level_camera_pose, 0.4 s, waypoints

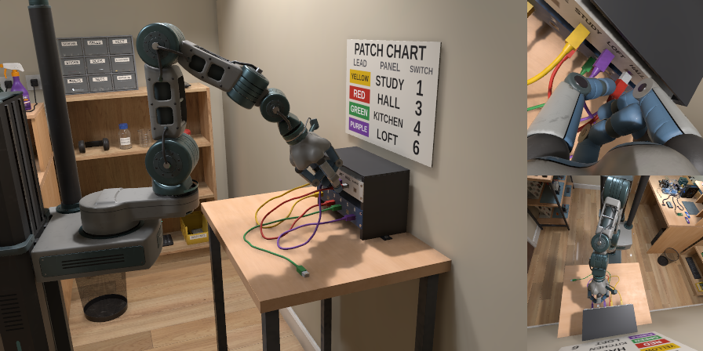R 164 392 1143, 56 82 12, 28 -6 -96, 8, tips 0 -12 157, -15 0 129, 0 14 159, 23 0 97. Base. Camera 1372, -1 30 95, 100 4 0
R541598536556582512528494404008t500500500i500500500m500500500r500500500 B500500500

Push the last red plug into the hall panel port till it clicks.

R542598536556582512528494404000t500510494i497500497m500483491r501500502
